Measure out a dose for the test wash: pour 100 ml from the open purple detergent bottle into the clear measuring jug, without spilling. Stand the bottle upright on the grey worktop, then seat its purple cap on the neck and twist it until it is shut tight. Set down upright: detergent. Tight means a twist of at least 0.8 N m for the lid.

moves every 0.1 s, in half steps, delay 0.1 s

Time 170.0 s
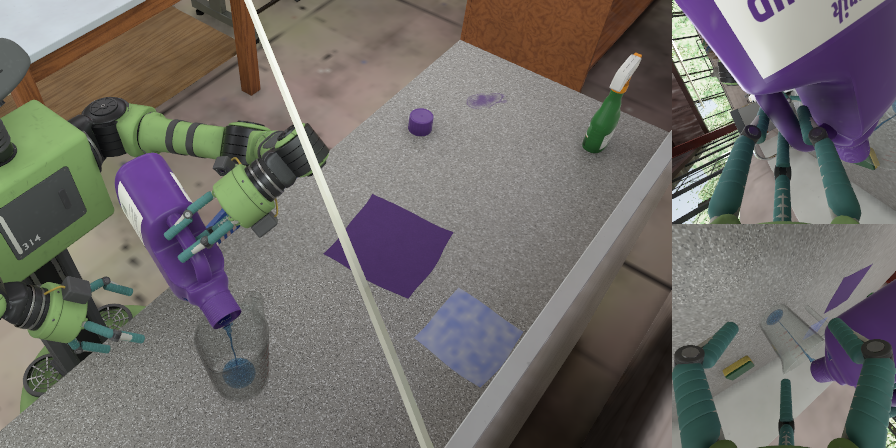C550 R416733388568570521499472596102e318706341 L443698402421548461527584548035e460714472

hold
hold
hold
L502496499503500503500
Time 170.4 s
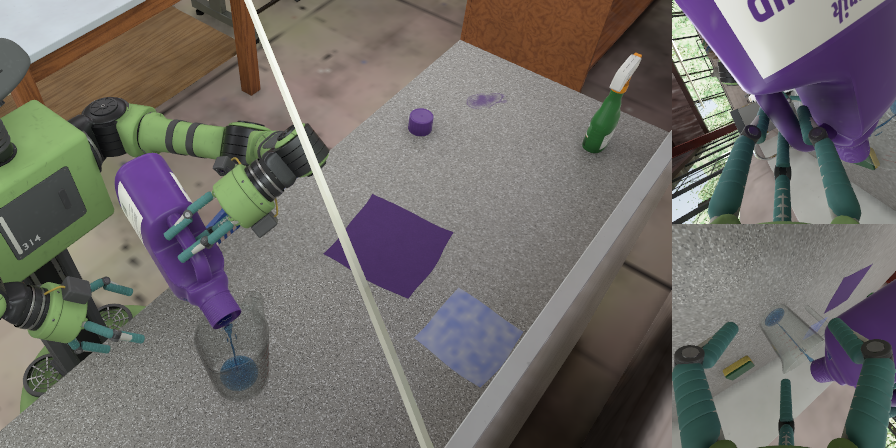C550 R416733388568570521499472596102e318706341 L443698402421548461527584548035e460714472

L503494497506500504500
hold
L499494498503500503500
hold
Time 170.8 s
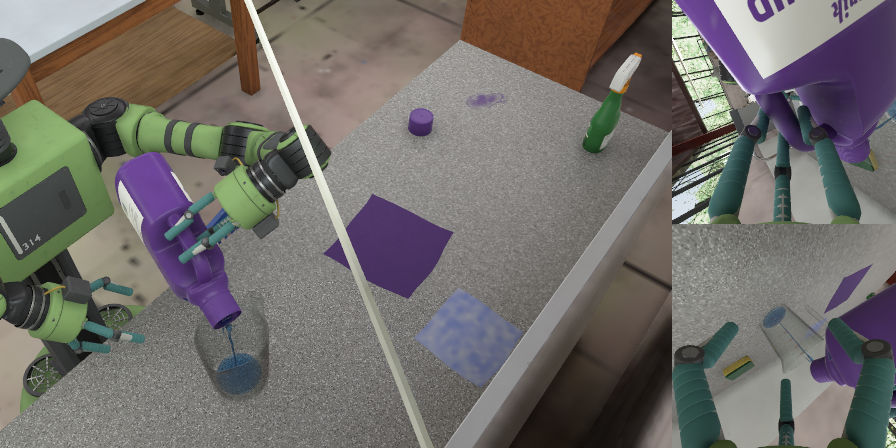C550 R416733388568570521499472596102e318706341 L443697402421548462526583549035e459713471

hold
hold
hold
hold
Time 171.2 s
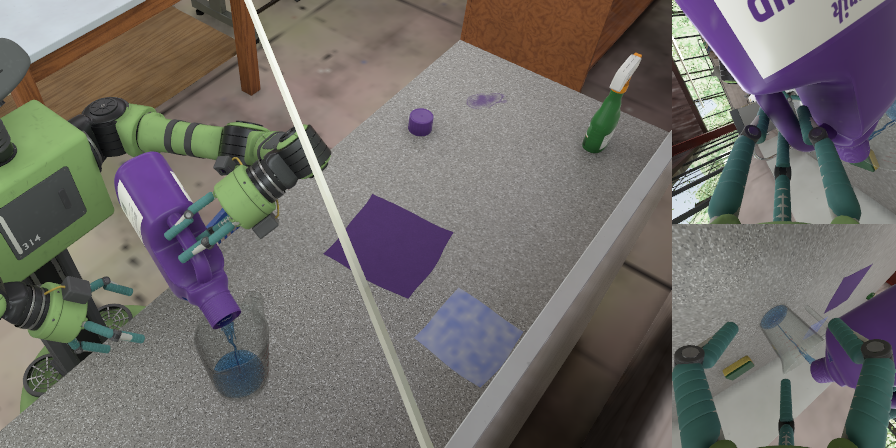C550 R416733388568570521499472596102e318706341 L443697402421547461526583549035e459713471

L501498502
hold
hold
hold
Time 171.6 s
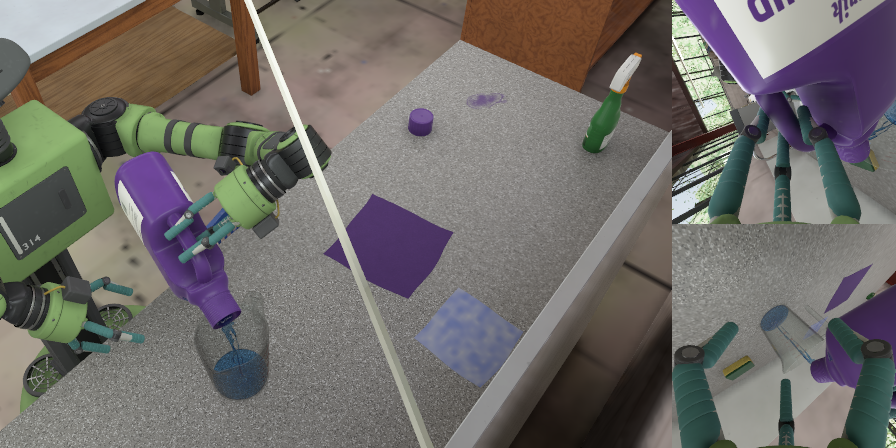C550 R416733388568570521499472596102e318706341 L443697402421547462526583549035e459713471

L500496500503500503500
L501496497
hold
hold
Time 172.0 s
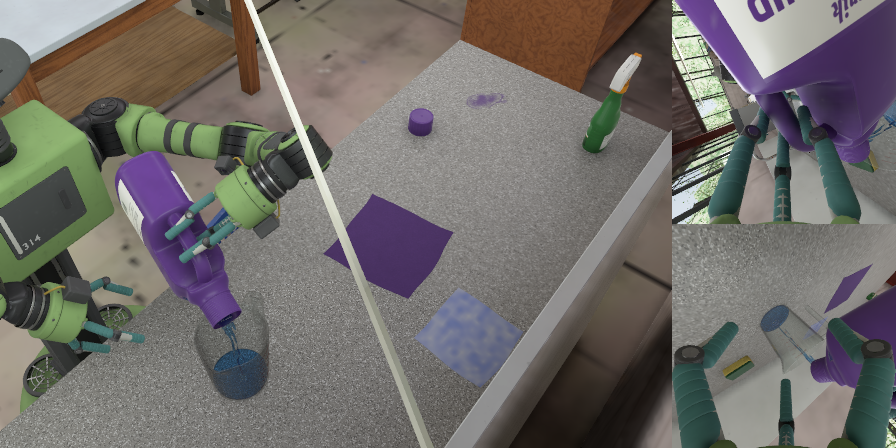C550 R416733388568570521499472596102e318706341 L444697402420547462525583550035e459713470

L500496500503500501500
hold
hold
L498498501
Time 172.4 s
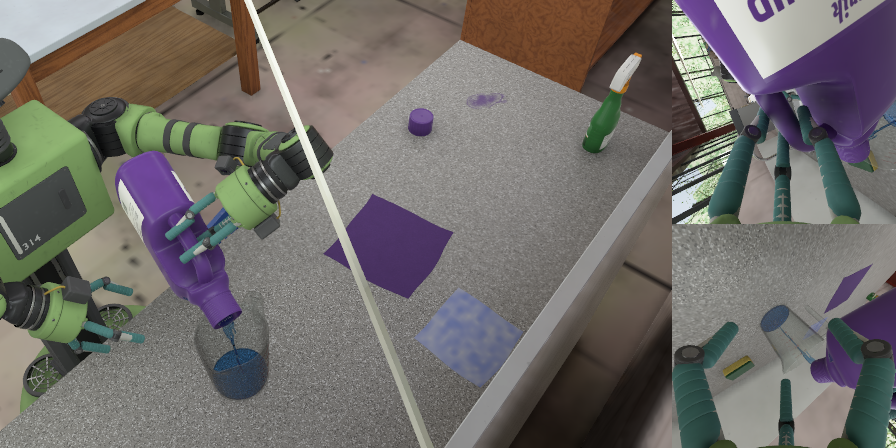C550 R416733388568570521499472596102e318706341 L444697401420547462525583550035e459712470

hold
hold
hold
hold
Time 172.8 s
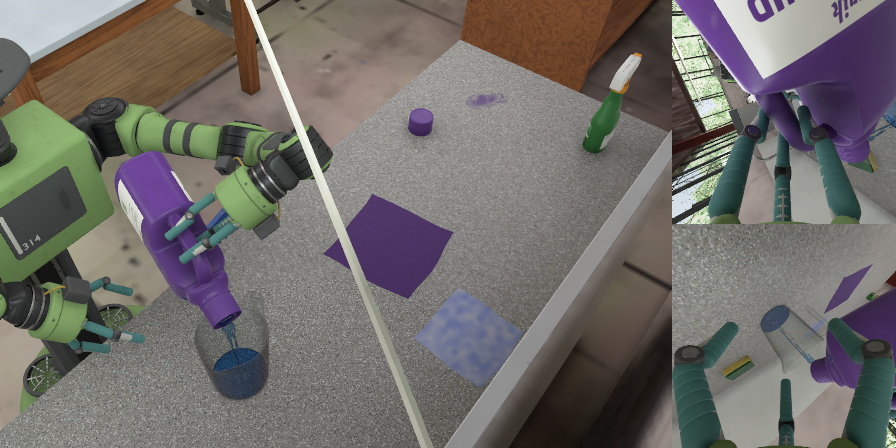C550 R416733388568570521499472596102e318706341 L444697401420547462525583550035e459712470

hold
hold
hold
hold
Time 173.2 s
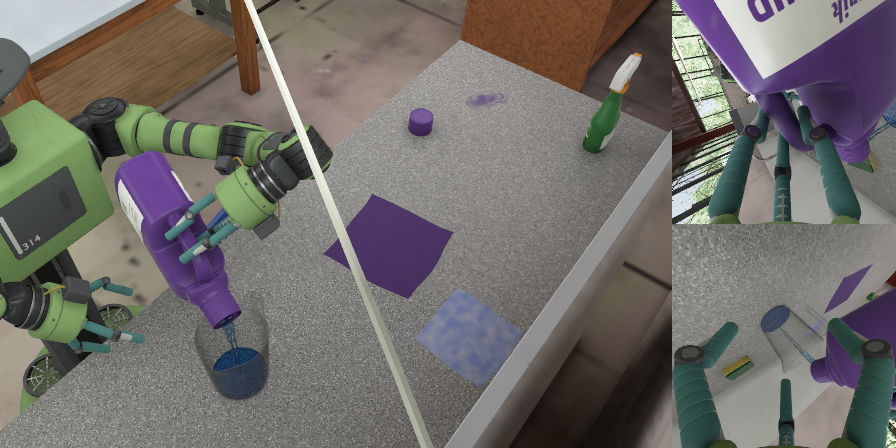C550 R416733388568570521499472596102e318706341 L444697401420547462525583550035e459712470

hold
hold
hold
hold
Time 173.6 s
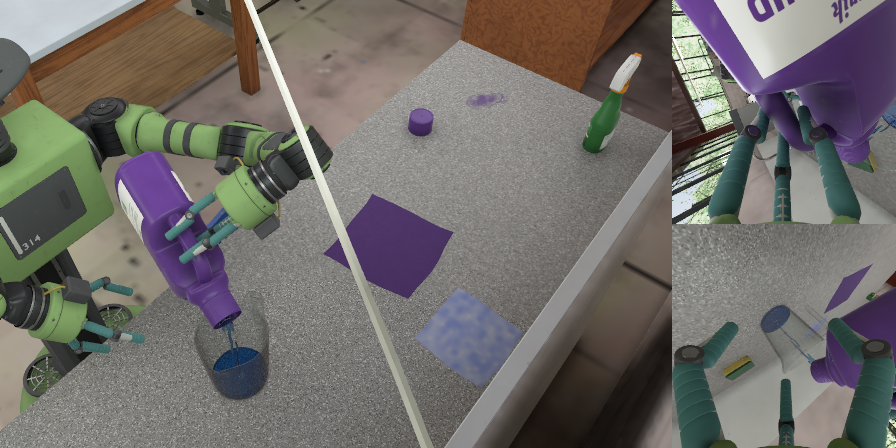C550 R416733388568570521499472596102e318706341 L444697401420547462525583550035e459712470

hold
hold
hold
L499500503
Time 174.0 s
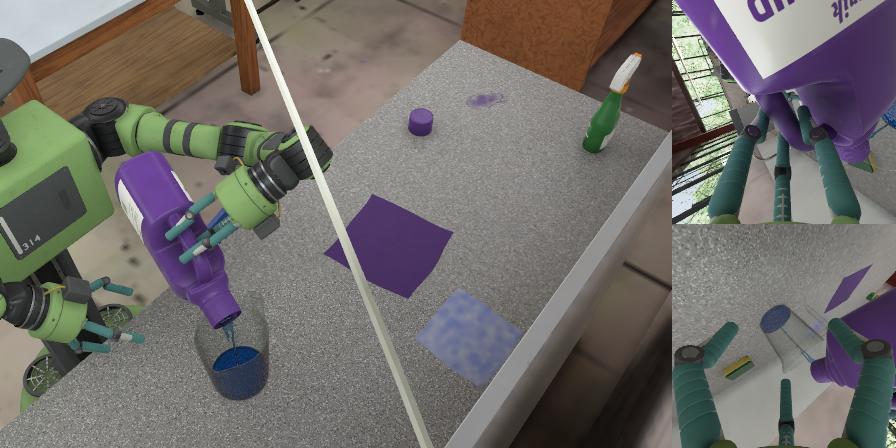C550 R416733388568570521499472596102e318706341 L444697401420547462525583550035e459712470

L493504509494500496500
L489510515488500492500
L485512521482500488500
L485512526481500486500
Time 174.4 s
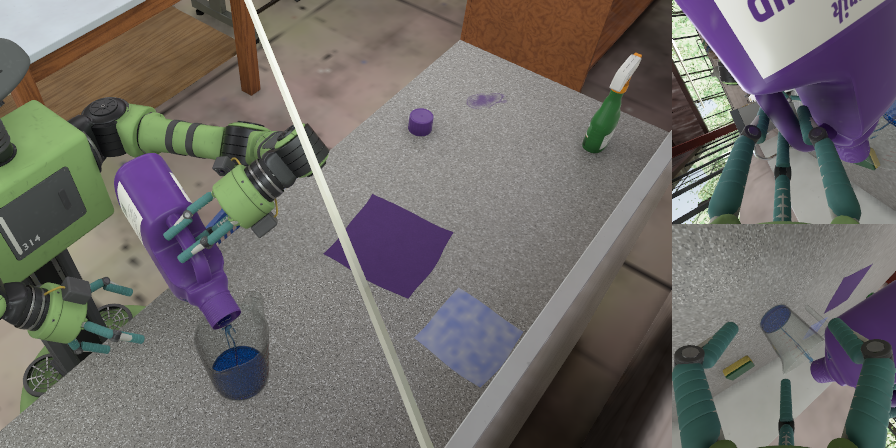C550 R416733388568570521499472596102e318706341 L443698403422548460527584547035e460714472

L485510526479502487500
L485508521481502486500
L489506515487502490500
L493502509493500494500
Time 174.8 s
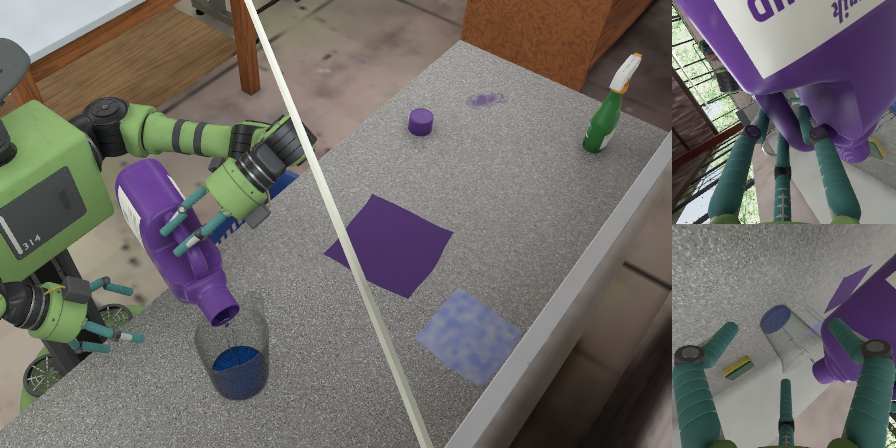C550 R416733388568570521499472596102e318706341 L440700406426549454534586537035e462719478

hold
hold
hold
hold
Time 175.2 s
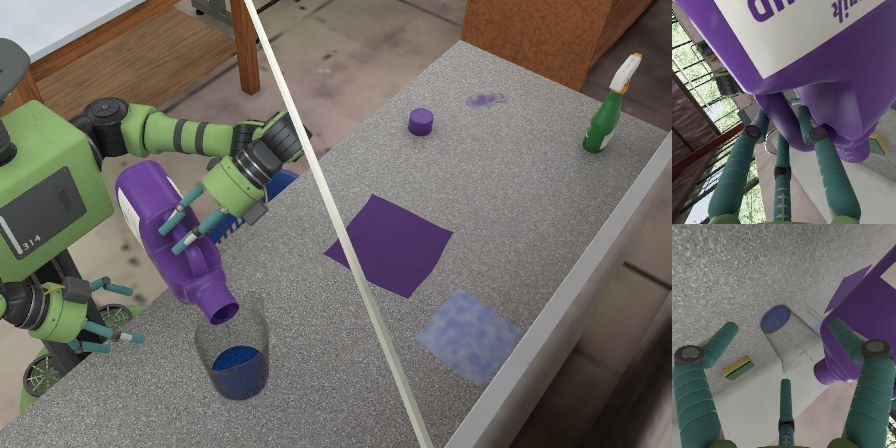C550 R416733388568570521499472596102e318706341 L440700407427549453536587535035e463721480

hold
hold
hold
hold
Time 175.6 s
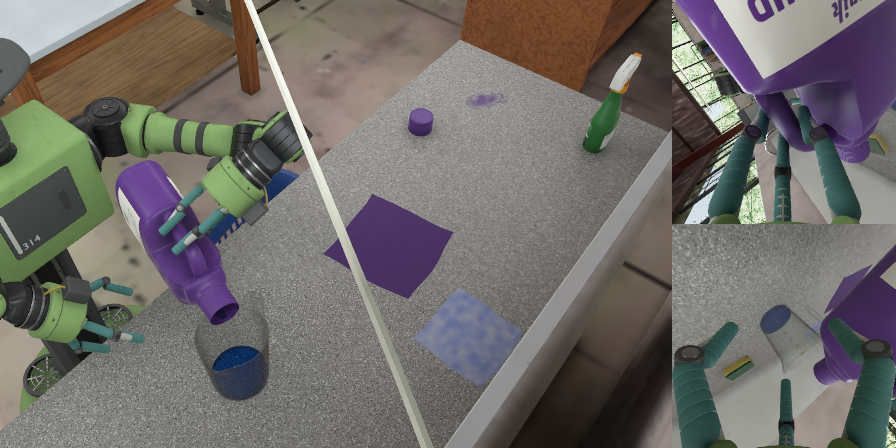C550 R416733388568570521499472596102e318706341 L440700407427549453536587535035e463721480

hold
hold
hold
hold
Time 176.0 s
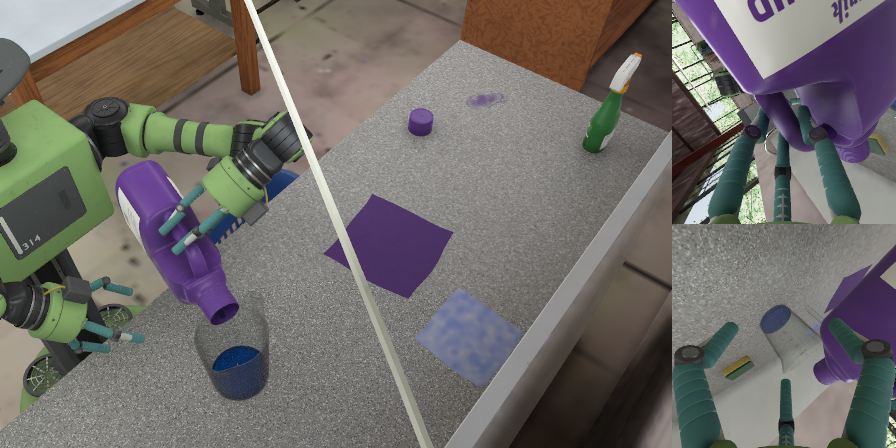C550 R416733388568570521499472596102e318706341 L440700407427549453536587535035e463721480

hold
hold
hold
hold
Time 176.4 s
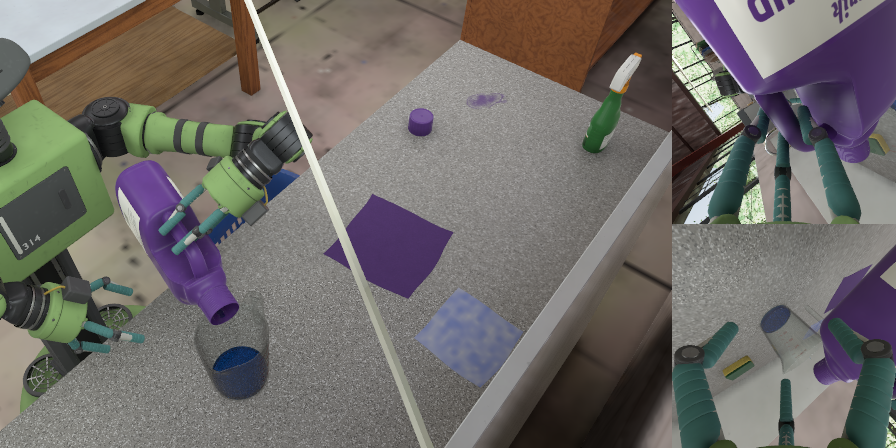C550 R416733388568570521499472596102e318706341 L440700407427549453536587535035e463721480

hold
hold
hold
hold
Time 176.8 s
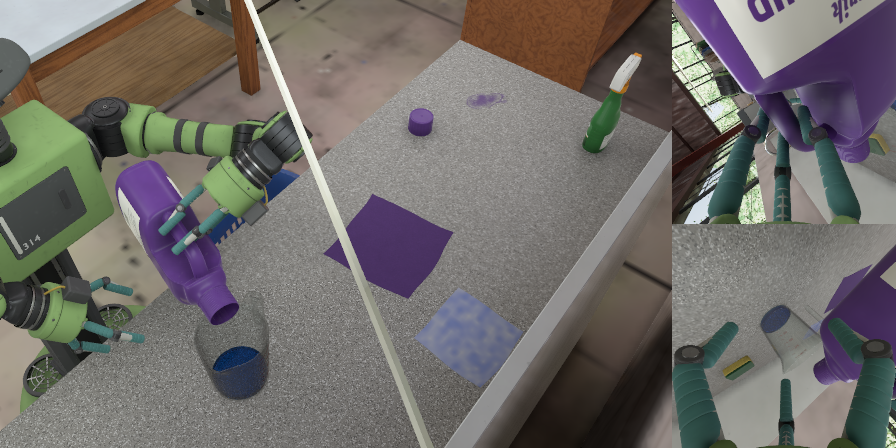C550 R416733388568570521499472596102e318706341 L440700407427549453536587535035e463721480

L496502506497500499500
L492508512491500495500e506512524
L487516521483500490500e510526544
L481524532476500484500
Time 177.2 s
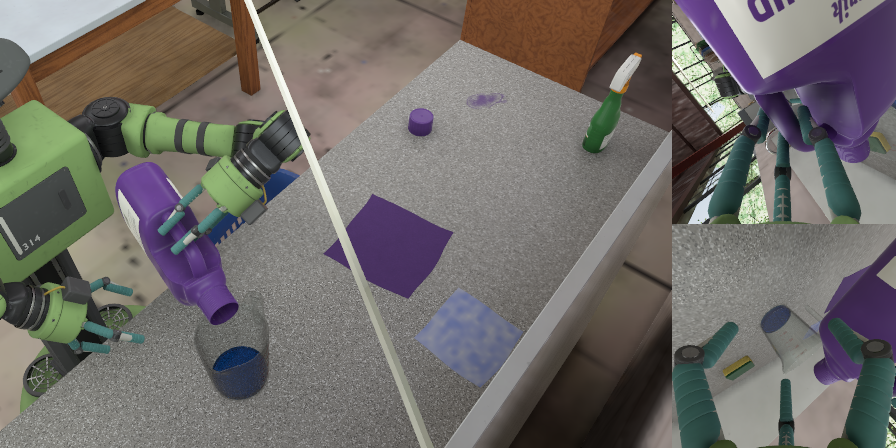C550 R416734388568570521499472596102e318706341 L439701408428549451539587531035e463723483

L477530538470502480500
L475530543467502477500
L474524541466502475500
L476512536465502474500
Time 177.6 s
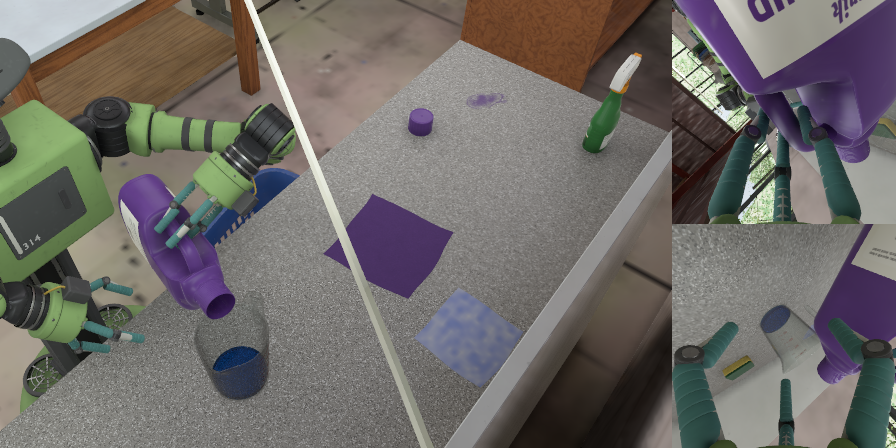C550 R416733388568570521499472596102e318706341 L435706413434548443548586516035e464728492

L478496531465502474500
L483484527463500474500
L482480525463500474500
L481482527461500473500
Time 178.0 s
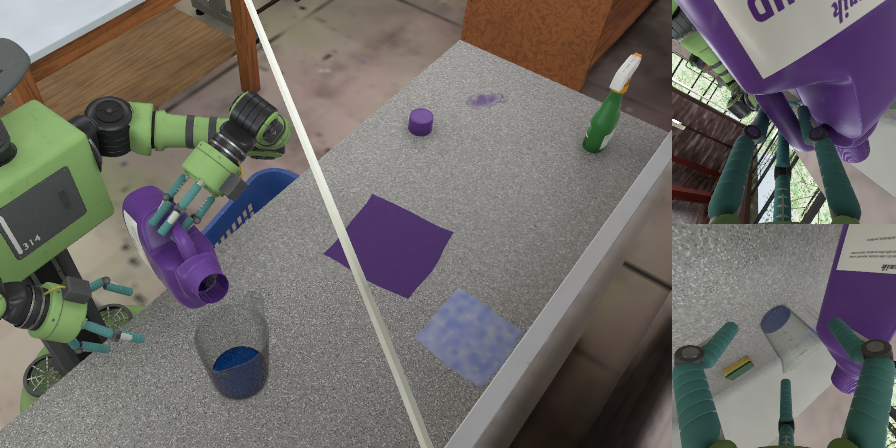C550 R416733388568570521499472596102e318706341 L432706418441544433561579499035e464734501

L477488533460502471500
L473496539457502470500
L470502543456502468500
L470504543454500467500
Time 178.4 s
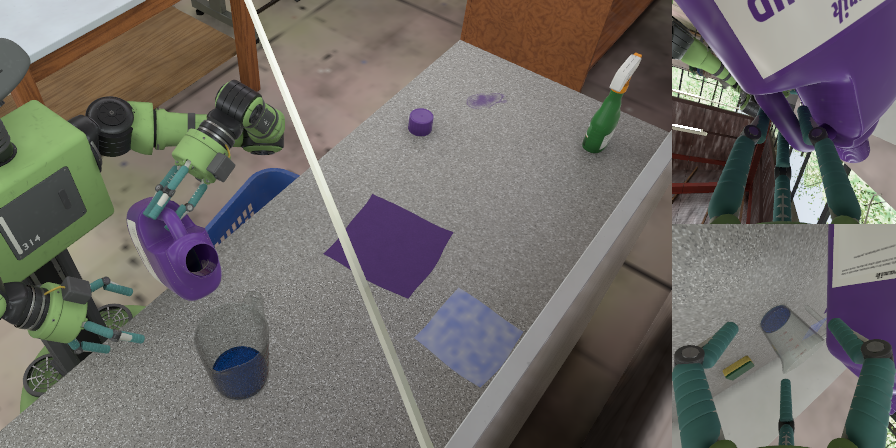C550 R416733388568570521499472596102e318706341 L429704423447536423573566481035e462738509

L471504540453500466500
L478504540455500465500
L493508540457494464500
L515512541461488464500
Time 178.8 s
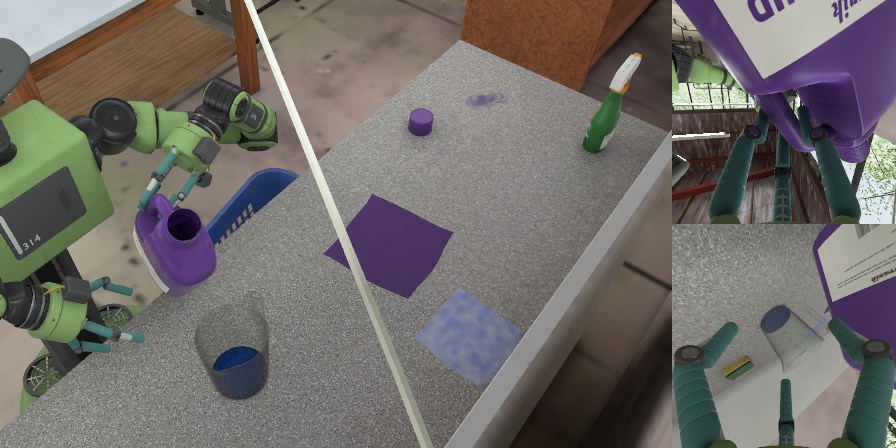C550 R416733388568570521499472596102e318706341 L424705430455523414585541466035e456748522

L547520545467476464500
L577526548473466466500
L602532551476458469500
L614536550477454471500
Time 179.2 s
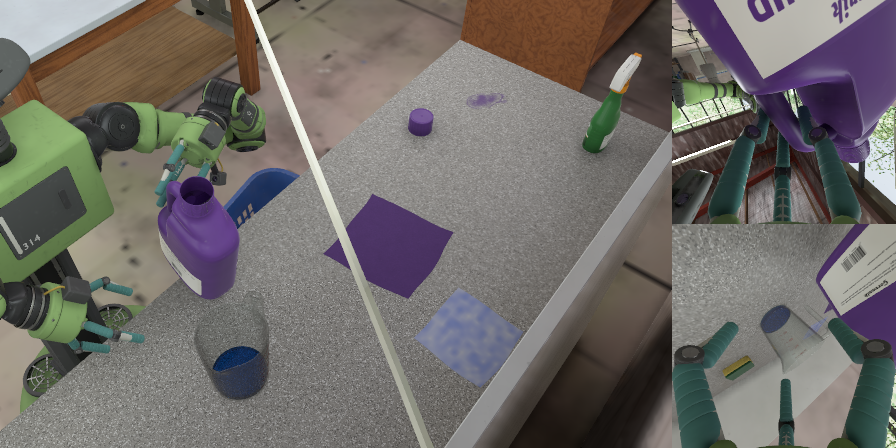C550 R416733388568570521499472596102e318706341 L434709438473515405595519476035e447759531

L620540547478452474500
L616542544479452476500
L598548537481460482500
L575554529486468487500
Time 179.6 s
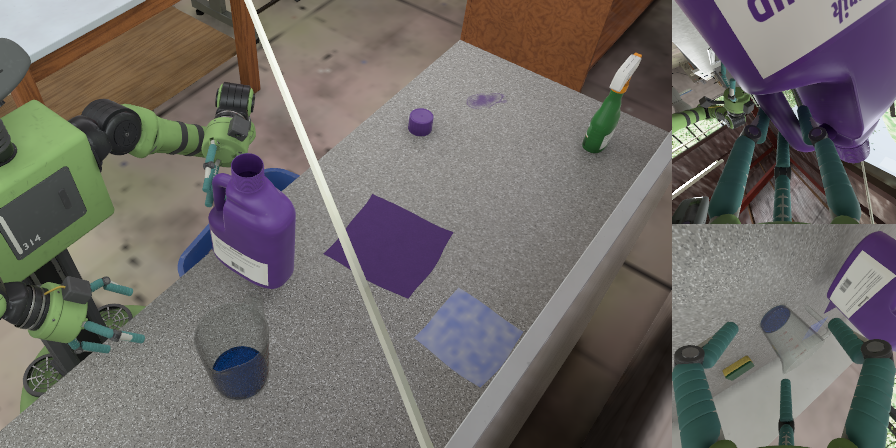C550 R416733388568570521499472596102e318706341 L450715444496507400600505497035e438770532

L546556517490480491500
L524556510
L508546503
L501538502
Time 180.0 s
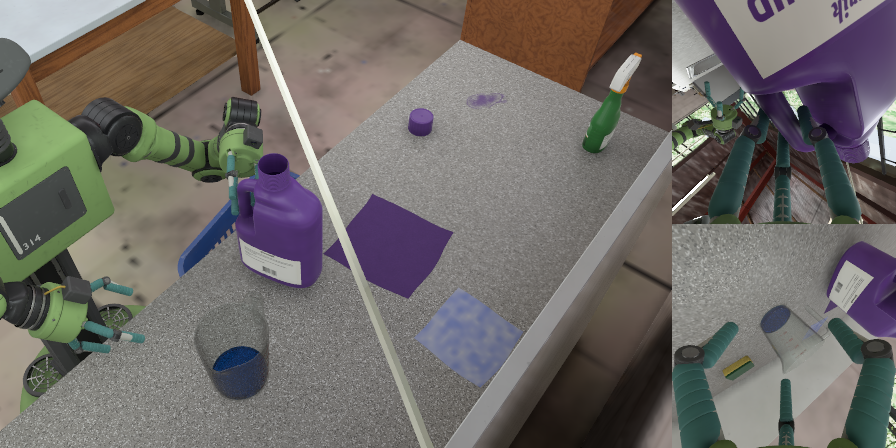C550 R416733388568570521499472596102e318706341 L458725447508501400600501508035e424783530

L500524500
L500516500
hold
hold
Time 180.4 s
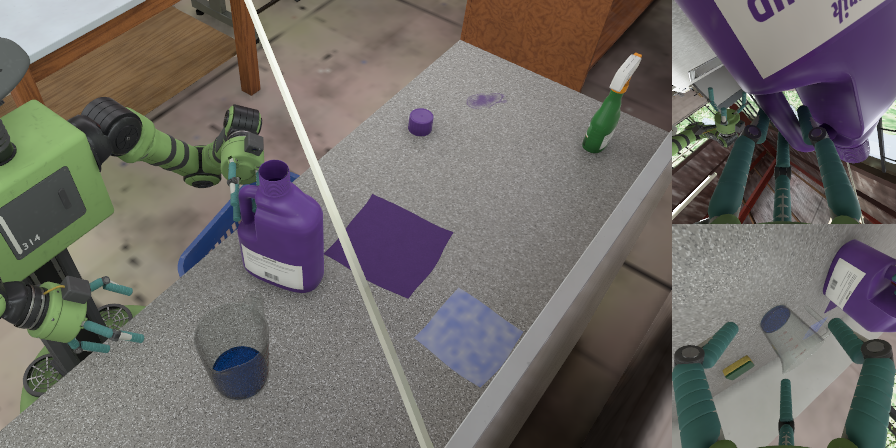C550 R416733388568570521499472596102e318706341 L458728447508500400600500508035e421785529

hold
L499508498500500500521
hold
hold
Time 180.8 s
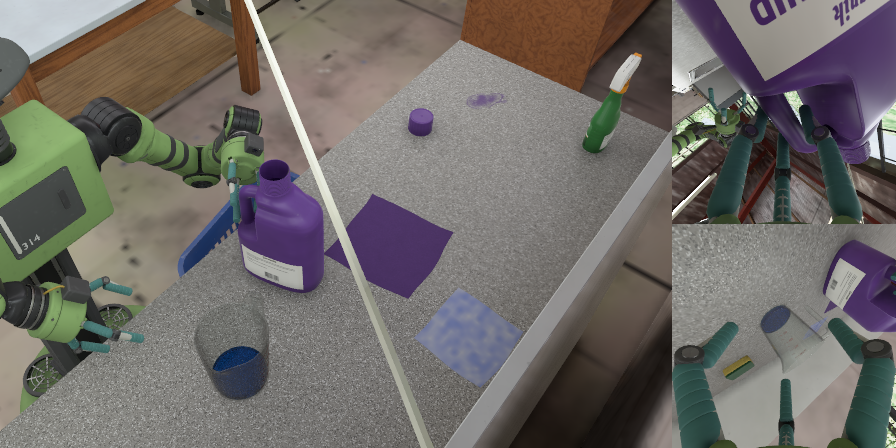C550 R416733388568570521499472596102e318706341 L458729447508500400600500508047e421785529

hold
hold
L497500503
L498500510
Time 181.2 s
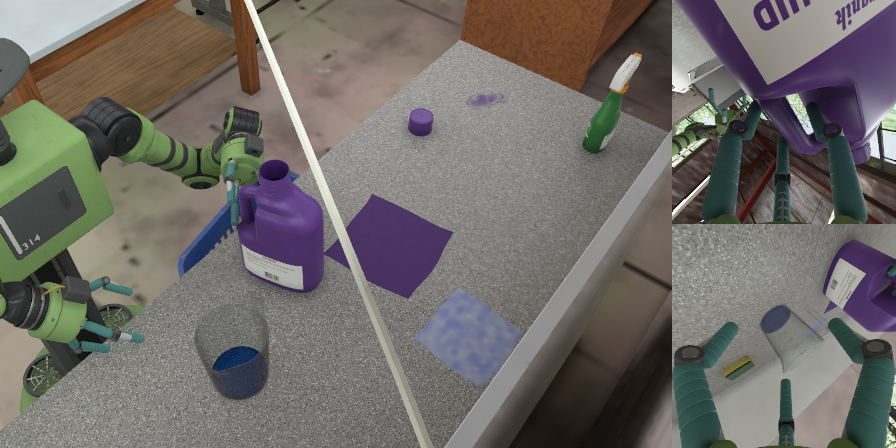C550 R416733388568570521499472596102e318706341 L458729447508500400600500508056e420785529

L495500524
L494500537
L493500555
L492500568
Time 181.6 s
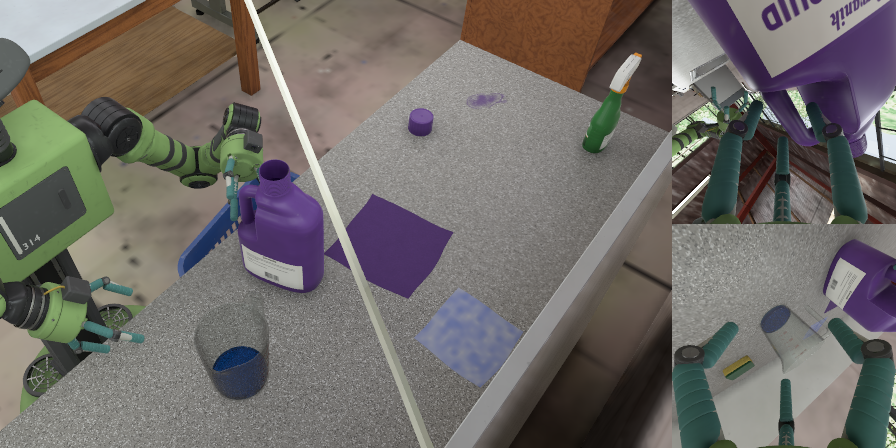C550 R416733388568570521499472596102e318706341 L457729451508500400600500508056e419786530

L493500577
L494500578
L496500567
L496500552
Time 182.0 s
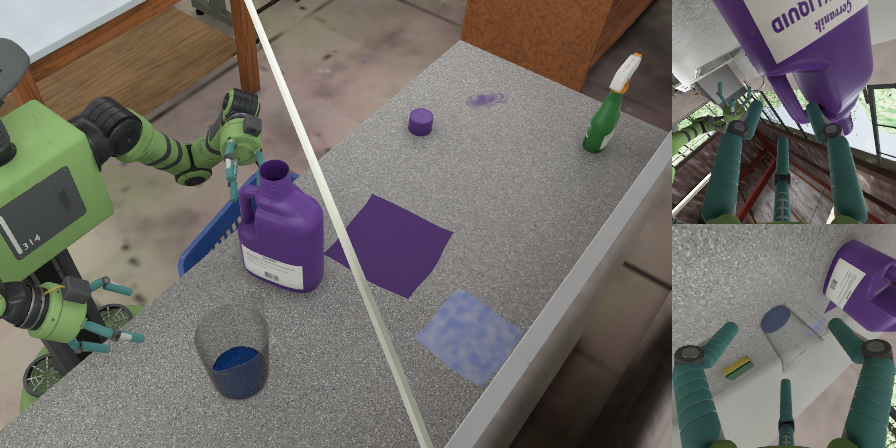C550 R416733388568570521499472596102e318706341 L456729463508500400600500508056e414786532

L495500530
L497500514
L500500504
hold
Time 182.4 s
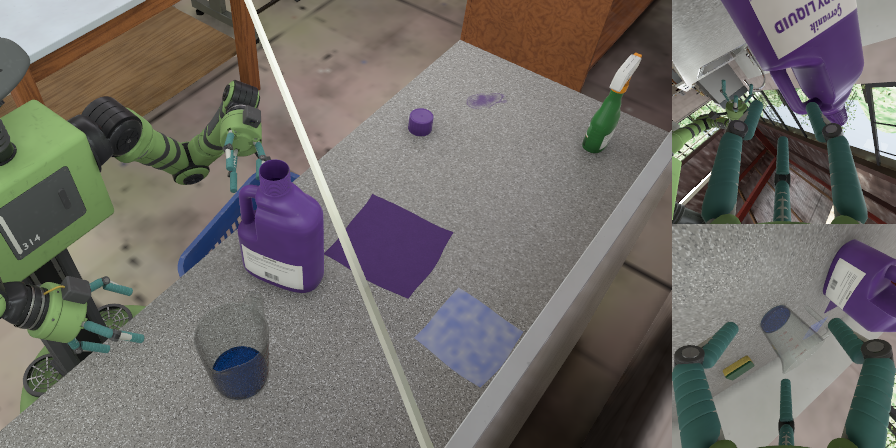C550 R416733388568570521499472596102e318706341 L456729468508500400600500508056e412786534

hold
hold
hold
hold
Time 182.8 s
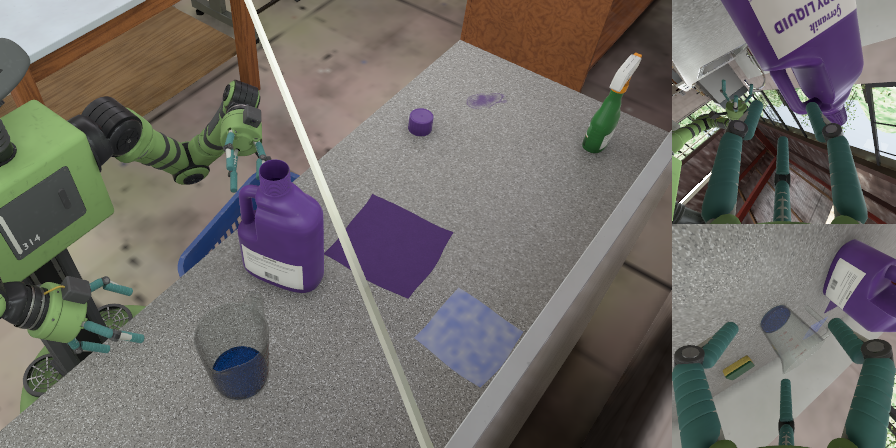C550 R416733388568570521499472596102e318706341 L456729468508500400600500508056e412786534

L502500499
hold
hold
hold
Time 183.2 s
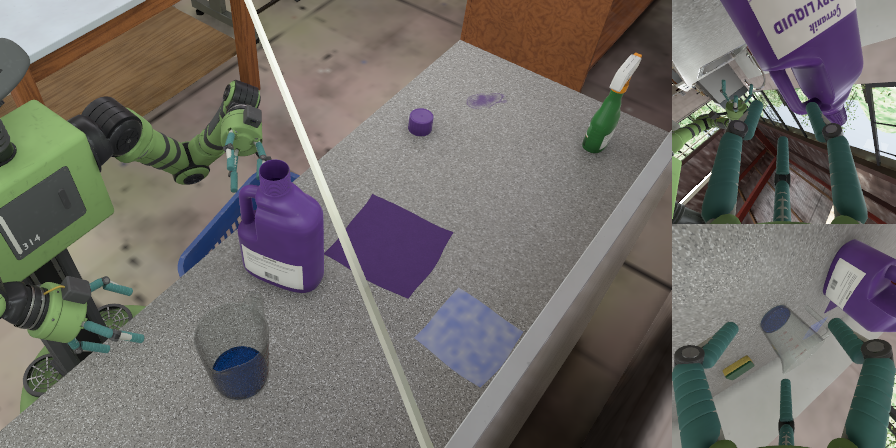C550 R416733388568570521499472596102e318706341 L456729468508500400600500508056e412786534

R502490506506504500500 L509502507502496504500
R505478513513512501500 L522504517507490510500
R511458526524522501500 L543506534511482521500
R516440537535532500500 L560510549518474532500
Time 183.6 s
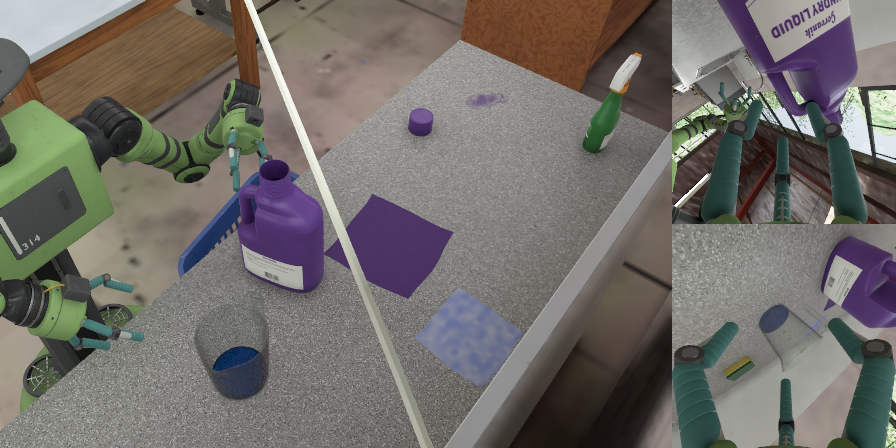C550 R417732389569569521503468595102e318706341 L458729470511502401599502511056e412786534

R520426548544540501500 L574512562521468539500
R522418552550546501500e529448518 L581512568525464544500
R523414553553548502500 L587512572526460546500
R523414553553548502500 L589512573527460547508
